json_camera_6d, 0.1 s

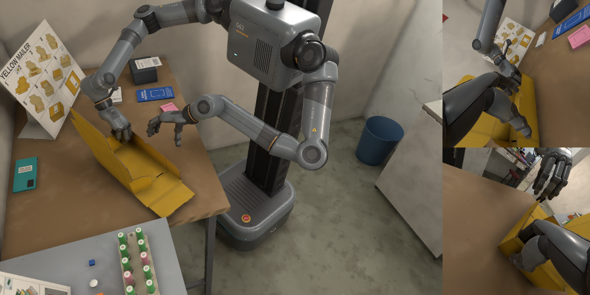R -379 -36 1261, -13 73 67, 81 47 -36, 4, tips 17 36 122, 24 58 123, 6 55 122, -14 43 56. L -193 -39 1160, -35 76 54, 88 47 -9, 78, tips 17 2 124, 28 -90 125, 6 -94 125, -17 -94 121. Base. Camera 1743, 5 -69 -72
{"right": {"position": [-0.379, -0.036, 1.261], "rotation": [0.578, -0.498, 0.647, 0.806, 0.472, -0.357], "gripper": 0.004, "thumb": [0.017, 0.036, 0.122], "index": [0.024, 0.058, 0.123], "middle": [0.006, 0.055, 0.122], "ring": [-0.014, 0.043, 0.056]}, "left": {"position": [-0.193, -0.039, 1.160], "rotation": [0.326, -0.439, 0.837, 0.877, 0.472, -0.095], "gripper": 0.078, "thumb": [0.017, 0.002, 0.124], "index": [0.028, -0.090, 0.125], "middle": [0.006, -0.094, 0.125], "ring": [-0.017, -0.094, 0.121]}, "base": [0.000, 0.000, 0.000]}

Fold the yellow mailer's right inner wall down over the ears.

{"right": {"position": [-0.367, -0.044, 1.272], "rotation": [0.602, -0.496, 0.626, 0.791, 0.480, -0.379], "gripper": 0.000, "thumb": [0.022, 0.063, 0.110], "index": [0.024, 0.046, 0.119], "middle": [0.006, 0.049, 0.120], "ring": [-0.014, 0.042, 0.056]}, "left": {"position": [-0.195, -0.032, 1.154], "rotation": [0.367, -0.410, 0.835, 0.860, 0.492, -0.136], "gripper": 0.063, "thumb": [0.017, -0.001, 0.124], "index": [0.026, -0.079, 0.125], "middle": [0.006, -0.082, 0.125], "ring": [-0.016, -0.081, 0.121]}, "base": [0.000, 0.000, 0.000]}
